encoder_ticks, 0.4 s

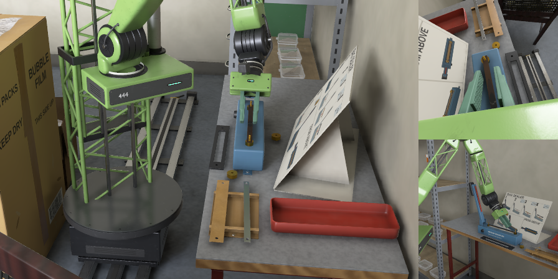R joints -13 32 132 -111 36 -22, 755 23 102, 55 -44 -71, -63 -77 0, 24. Torso joints 560. Base. Camera 1802 -841 757, -72 51 -46, 57 82 2
1901,2410,3546,786,2463,1797,24,560,0,0,2048

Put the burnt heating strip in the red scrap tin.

1866,2431,3574,764,2494,1865,24,560,0,0,2048
